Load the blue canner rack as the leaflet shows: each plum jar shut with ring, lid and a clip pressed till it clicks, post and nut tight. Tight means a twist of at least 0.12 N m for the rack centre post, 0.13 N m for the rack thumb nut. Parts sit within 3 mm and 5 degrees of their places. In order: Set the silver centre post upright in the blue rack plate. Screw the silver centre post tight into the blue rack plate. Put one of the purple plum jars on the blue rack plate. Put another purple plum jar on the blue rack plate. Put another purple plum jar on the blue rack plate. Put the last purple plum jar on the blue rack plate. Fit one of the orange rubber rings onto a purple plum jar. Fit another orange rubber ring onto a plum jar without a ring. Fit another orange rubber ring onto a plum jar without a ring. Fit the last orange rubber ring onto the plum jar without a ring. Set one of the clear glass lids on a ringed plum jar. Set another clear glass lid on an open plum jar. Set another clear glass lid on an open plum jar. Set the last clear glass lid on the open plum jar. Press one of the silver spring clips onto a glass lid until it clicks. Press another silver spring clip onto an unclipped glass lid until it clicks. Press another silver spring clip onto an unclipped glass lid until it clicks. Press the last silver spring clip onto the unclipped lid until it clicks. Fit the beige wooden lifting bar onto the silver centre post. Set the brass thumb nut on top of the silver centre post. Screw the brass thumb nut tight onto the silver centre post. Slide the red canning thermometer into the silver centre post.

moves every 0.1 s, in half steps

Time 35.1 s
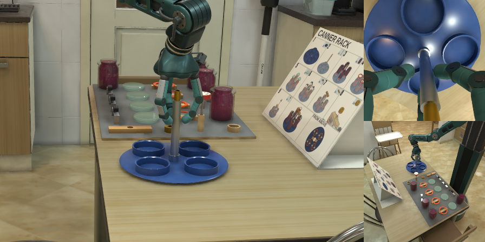C517 R499597570503600495547494412029t500477652i520511652m481511652e458518600

R500498500500390500500
R500500500500390502500
R502500500500392500500
R502500502500390500500
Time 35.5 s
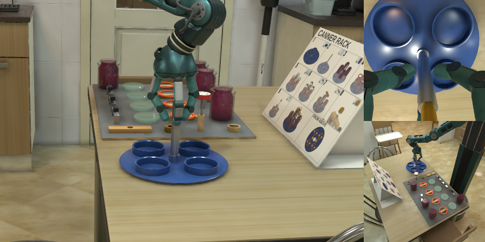C517 R499597570506600500596494474030t500477652i520512652m480512652e463515602

R500500502498390500500
R500500500498390500500
R500500500498390500500
R500500502500390500500
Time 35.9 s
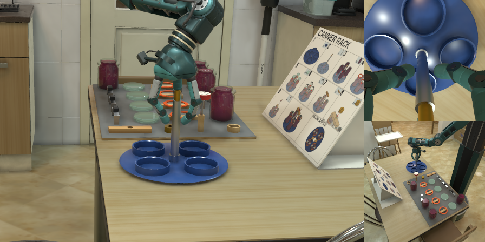C517 R499597570504600503585495553030t500477652i520512652m480512652e458525612

R500500502500390500500
R500500500500390498500
R500500500500394498500
R498500500498412498500
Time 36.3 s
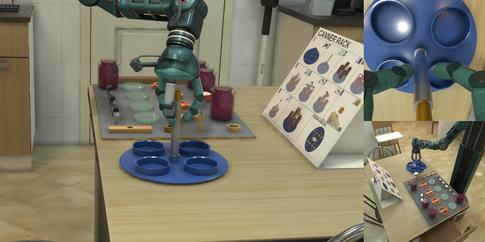C517 R499597570501600506522494597030t500477652i520512652m480512652e448533619

R498500500498434498500
R500502500500464500500
R500502500500488500500
R500500500
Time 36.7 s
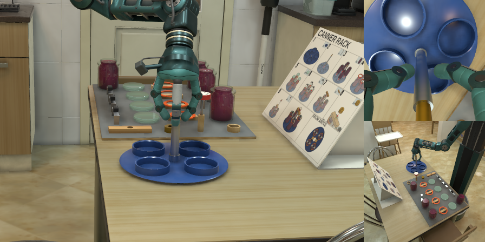C517 R499597570500600505499495600030t500477652i520512652m480512652e444536621

hold
R500500502t500503500i498499500m502499500
R504500501t500505500i496498500m504498500
R508500501500502500500
R508500501500504500500t500505500i496498500m504498500
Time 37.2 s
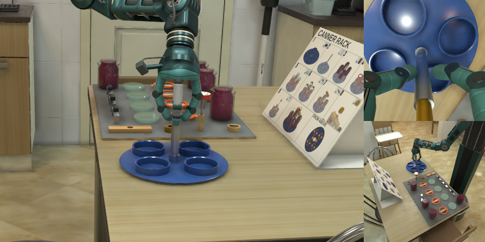C517 R500597570500600505500495600023t500480653i517510652m483510652e444535621

R504500501500508500500t500499500i496498500m504498500
R502500500500522500500t500503499i498499499m503498499
R500500502500538500500t500511495i488493493m512493493
R500500502500558500500t500520490i479488485m521488485
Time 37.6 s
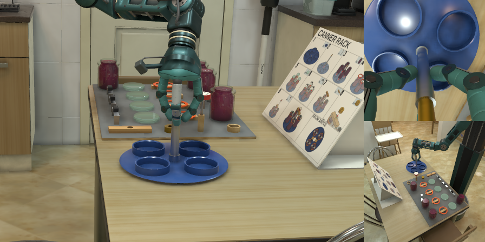C517 R500597570501600505516495599016t500482652i514508651m488507651e447534620

R500500502500576500500i480489487m518489487
R500498502500590500500t500521489i479488486m517490488
R499498504502600500500t500524486i475486482m521488484
R499498504502604502500t500526484i474485480m523487482
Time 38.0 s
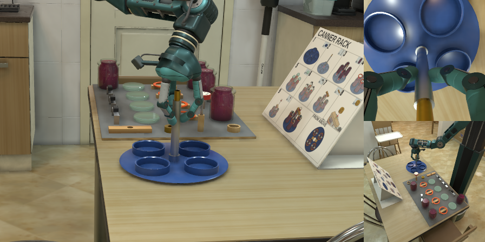C517 R500598570505600503572494569011t500483652i512507650m491505649e455528615

R499498506502604502500i475485481
R499498506502604502500i475485481
R499496506502606500500i475485481m523486482
R499496506502606500500t500526484i474484480m524486481
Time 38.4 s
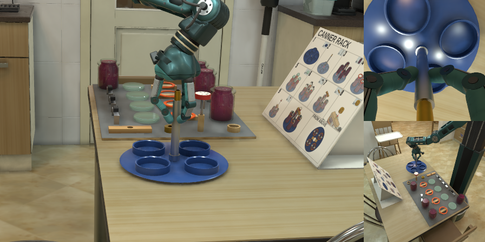C517 R500598570505600499600495500011t500483652i512507650m491505649e463518606

R501496506502604500500
R501496506504604499500
R501496506502604498500
R503496504502606498500
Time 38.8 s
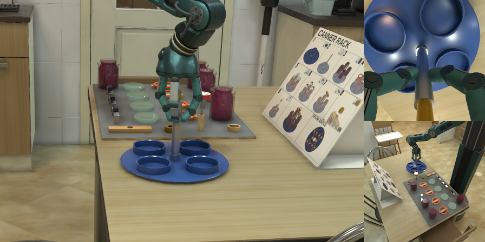C517 R500598570503600496571495430011t500483651i512507650m491505649e464512599

R502496502502604498500
R502496502502604498500
R502496500500604498500
R504496499500604498500i475484480m523486481
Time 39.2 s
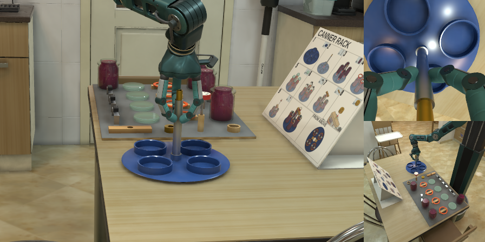C517 R500598571500600495501495400011t500483652i512507650m491505649e455520600

R504496499500604500500i475484480m523486481
R502496500500604500500i475484481m523486482
R502496498498604498500t500524486i477485483m521487484
R500496498498604498500t500525485i476484482m522486483
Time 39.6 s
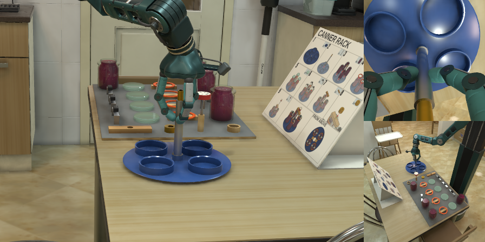C517 R500598571496600497431495428011t500483652i512507650m491505649e445530607

R500496498498604500500t500526484i475484481m523485482
R500496498500604500500i475483481m523485482
R500496498498602500500i475483481m523485482
R500496498498594500500i476484481m522485481
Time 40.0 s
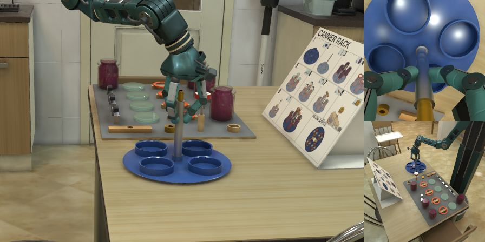C517 R500598571494600501400494496011t500483652i512507650m491505649e439536616

R500496498498582498500i476484482m522486482
R500496498498562498500t500525485i476484482m522486482
R500496498500542500500i477484482m521486483
R500496498500522500500t500520489i483487488m515489488
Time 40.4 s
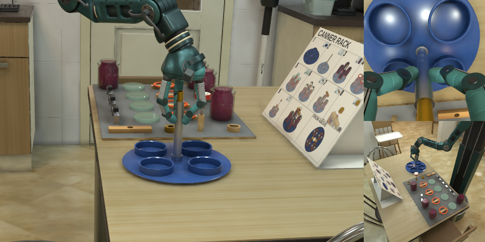C517 R500598571496600503410495543011t500483652i512507650m491505649e437538620

Rt500519490i484488490m514490490
Rt500521488i481486487m517488487
Rt500524486i479484484m520486484
Rt500519490i482487488m516489488
R498496498500502502500t500507497i494495497m506496497
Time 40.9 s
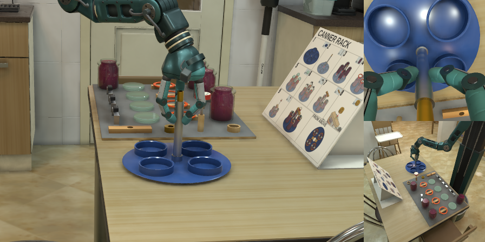C517 R500598571496600503411495546011t500483652i512507651m491505649e437538620

R498496498500500502500t500499500i501500500m499500500
R498498500500484500500t500499500i501501500m499501500
R498498500500462500500t500498500i502501500m499501500
R498500500502438502500t500498499i502501499m499501499
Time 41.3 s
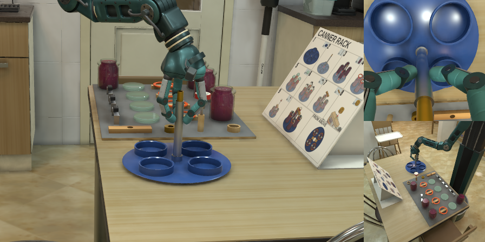C517 R500597570495600501405495529017t500480652i514508651m488507650e437538620

R498502502502420502500t500497499i503502499m498501499
R499502504500404500500i502501500
R500500502500394500500t500499501i502501501m497502501
R500500500502390500500i503501501m495503502
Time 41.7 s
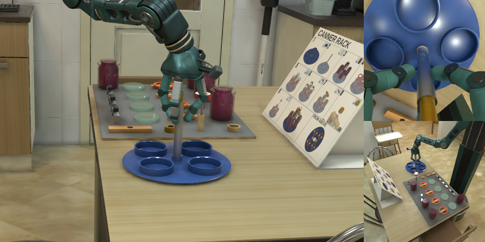C517 R500597571495600497409494459022t500478652i517510651m486508650e440535613

R500500500502390500500i502501501
R500500500502392500500
R500500500500390500500
R500498500500390500500t500499500i501500500m499501501
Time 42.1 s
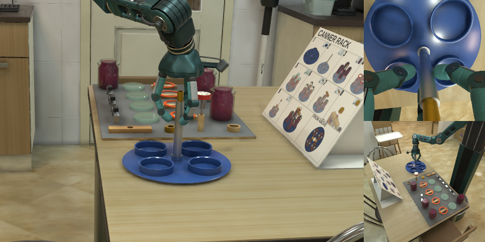C517 R500598571498600494468494405026t500478652i519511652m482510651e449527604

R500498500500390500500m498501501
R500498500502390500500
R500500500500392502500
R502498500500392502500i501500501
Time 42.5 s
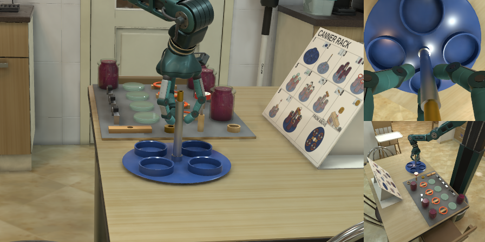C517 R500598570503600495547495412028t500477652i519511652m481511652e460516599

R500498500500390500500
R500498502500390500500
R500500502500390500500m499501501
R502500500500390500500
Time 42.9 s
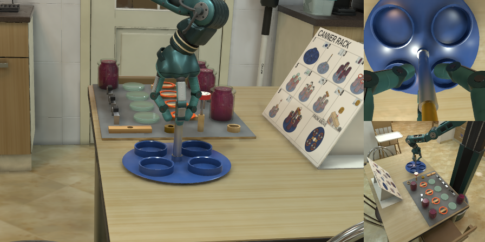C517 R500597570506600500596495474029t500477652i520512653m480511652e465513602

R500500502498390500500
R500500502498390500500
R500502500498390500500
R500500500500390500500
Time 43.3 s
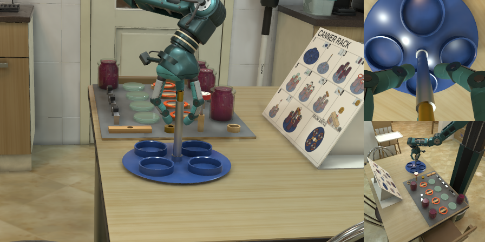C517 R500597570504600503585495553030t500477652i520512653m480512653e459524611

R500500502500390500500
R500500500500392498500
R498500500500394498500
R498500500498412498500
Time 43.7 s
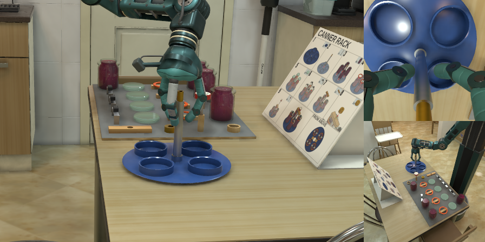C517 R500597570501600506522494597030t500477652i520512653m480512653e449533619

R500500500498434498500
R500502500500464500500
R500502500500488500500
hold
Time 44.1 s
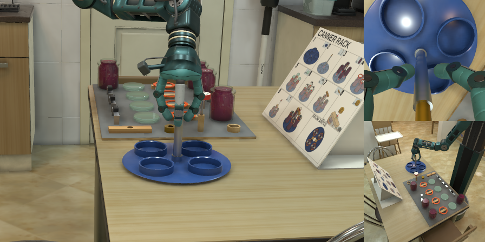C517 R500597570500600505499495600030t500477652i520512653m480512653e445535621

hold
R502498500t500503500i497498500m503498500
R504498497500502500500t500505500i495497500m505497500
R504500497500504500500t500505500
R502502500500508500500t500505500i495497500m505497500
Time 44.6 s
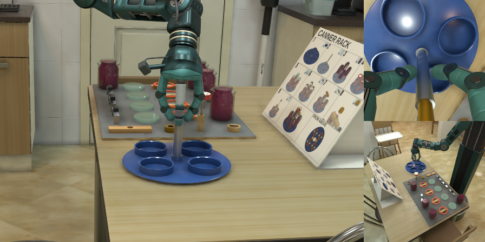C517 R501597570500600505501495600021t500481652i516509653m483510653e446535620

R500500500500522500500t500504499i495497498m505497498
R500500500500538500500t500511495i486492492m514492492
R500500500500558500500t500512494i485492491m515491491
R500498502500576500500t500509495i488493493m512493493
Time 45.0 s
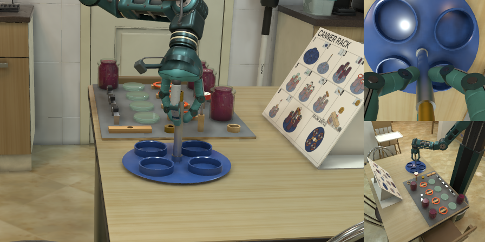C517 R501598570502600505528495596013t500484652i512507651m487507652e449533619

R500498502500590500500t500511494i486492491m515491491
R500498500500600500500t500513494i484491491m517490490
R500498500502602500500t500514493i483490490m518489489
R500496500502604500500t500515492i482489488m519489487
